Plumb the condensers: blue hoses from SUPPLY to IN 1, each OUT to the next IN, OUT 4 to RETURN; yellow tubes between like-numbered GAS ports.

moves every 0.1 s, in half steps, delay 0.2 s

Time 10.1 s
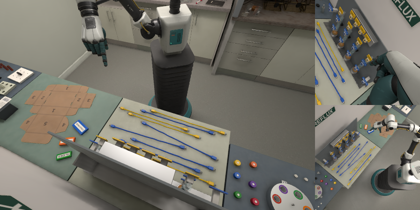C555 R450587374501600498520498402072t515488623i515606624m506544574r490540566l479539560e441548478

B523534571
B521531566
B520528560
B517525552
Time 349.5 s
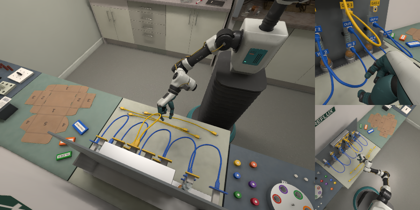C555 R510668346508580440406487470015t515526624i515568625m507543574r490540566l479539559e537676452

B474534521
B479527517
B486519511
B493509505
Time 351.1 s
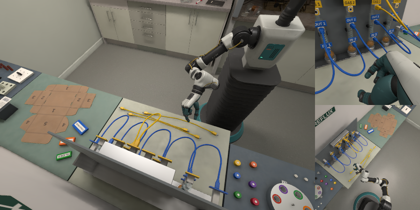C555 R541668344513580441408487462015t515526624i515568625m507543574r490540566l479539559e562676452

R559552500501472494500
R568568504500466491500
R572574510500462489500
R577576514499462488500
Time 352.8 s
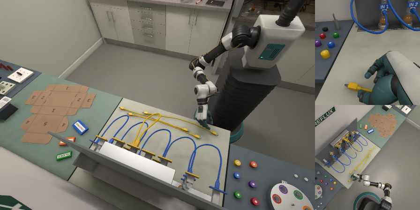C555 R574699349552574458442495419015t515526624i515568625m507543574r490540566l479539559e572683468

R535530470
R526528481499498502500
R512526492
R503522499
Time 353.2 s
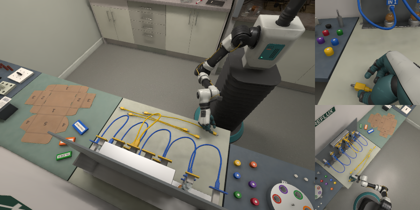C555 R580704343553575460444495417015t515526624i515568625m507543574r490540566l479539559e585692460

R500514500t500499500i500501500
R502508501t500506499i501493499r500500499
R503504499t500503500i500496500r500500501
Rt500503501
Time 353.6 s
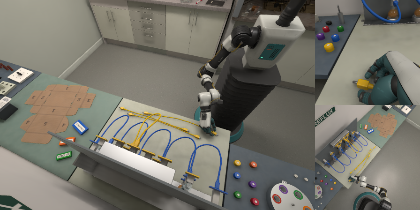C555 R581709342553575460444494417015t515525624i515568625m507543574r490540566l479539559e589694458

R505498498t499502501i500498501r500500501
Rt499503500i500497500
Rt499504500i500495500
Rt499504500i500495500
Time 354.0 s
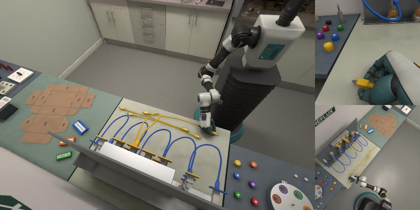C555 R581710342553575460444494417009t516530624i515564625m507543574r490540566l479539559e590695458

Rt499504500i501495500
R502496501t499507498i501493498r500500499
R503480499t500518493i503482492m500500497r500500497l500500498
R503460499t502525489i505475488
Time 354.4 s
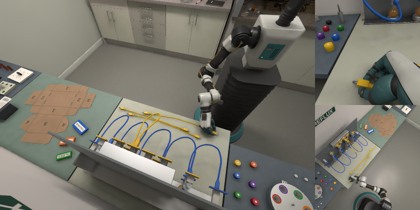C555 R581710342553575460444494417005t516532625i516560626m507543574r490540566l479539559e590695458

R503438499t502517493i503484493m500500497r500500497l501500497
R501422498499504502500t501512496i502489496m500500497r500500497
R499406493497510503500m500500497r500500497l501501498
R498398490495516502500m500500497r500500497l500500498
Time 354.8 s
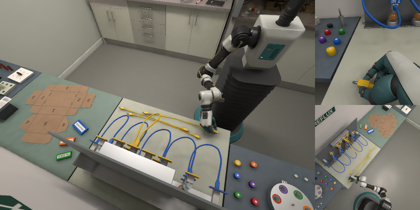C555 R581703342553575460444495417002t516533624i516558625m507543571r490540563l479539557e587694457

R497396488494520504500m500500497r500500497l500500498
R496394485493524506500
R492390483490524507500t502514495i502487495m500500497r500501497l500501498
R491392485489524506500t503517494i503484494m500500497l500501498
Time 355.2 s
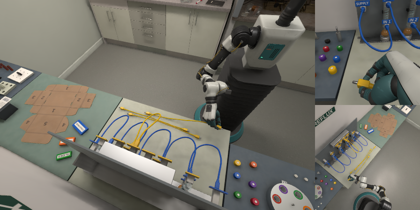C555 R580682340546574452436491424003t515533624i516559625m507544567r490540560l479540554e585693450

R490392487489524506500t503520493i503481492
R490390489489524504500t502517495i502484494m500501498r499501499l500501499
R487392490489524504500t502520493i503481492l500501499
R486392492488524503500t501512496i502489496
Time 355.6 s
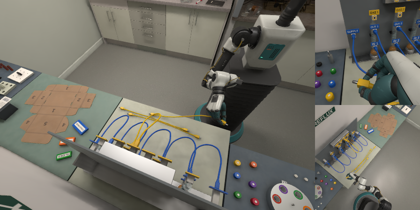C555 R577659336533572439423482438003t516533624i516559625m507544564r491541557l479541552e593692431

R489392495488524503500r500501499
R490390498489524504500
R494390499489524504500t501514496i502486495r500501499
R496390500489524504500t502514496
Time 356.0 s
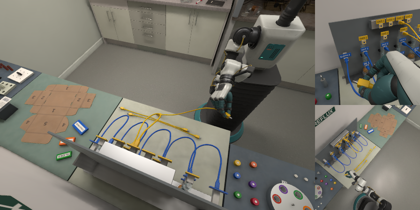C555 R573636334520566428414476455003t516533624i516559625m507545563r490542556l478542551e600684408

R499404502490522502500t502517495i503484494
R500418504492520503500t502512496i502488496r500501500
R500442504495514502500t501512496
R501464503497508501500
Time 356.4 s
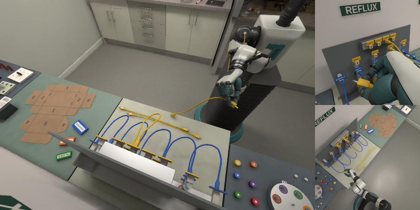C555 R571614333505561421408472472003t516534624i516559625m507545563r490543556l478542551e609669389

hold
R504492502
hold
hold
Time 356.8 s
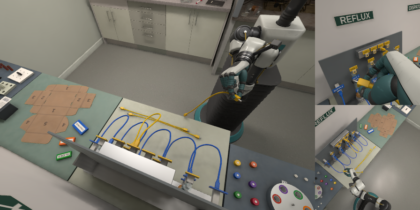C555 R570606334499559419407470479003t517533624i516559625m507545563r490543556l478542551e612662384

hold
hold
R503498503
hold
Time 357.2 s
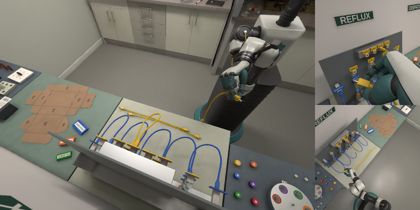C555 R570606334499559419407470479003t517533624i516559625m507545563r490543556l478542551e612662384

hold
hold
hold
B500498501
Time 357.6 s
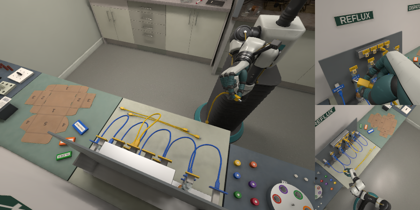C555 R570606334499559419407470479003t517533624i516559625m507545563r490543556l478542551e612662384

B500491504
B499481507
B498472511
B498465514
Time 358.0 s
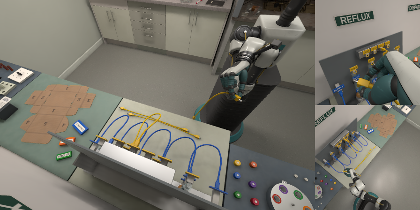C555 R570606333500559419407470479003t517533624i516559625m507545563r490543556l478542551e611662384

B499458517
B499453519
B498450521
B498448521
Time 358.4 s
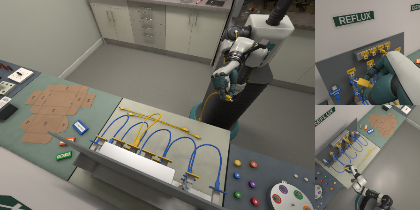C555 R561606334503559419408470475003t517533624i516559625m507545563r490543556l478542551e599663386

R505496504 B498447521
B498449520
B498452520
B498457518
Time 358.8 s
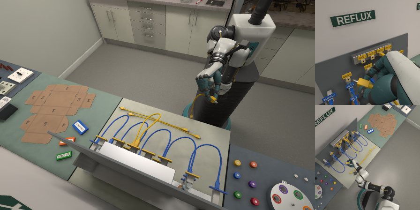C555 R546606333508559420410470469003t517533624i516559625m507545563r490543556l478542551e582663387

B499464515
B499471512
B499479508
B499488505
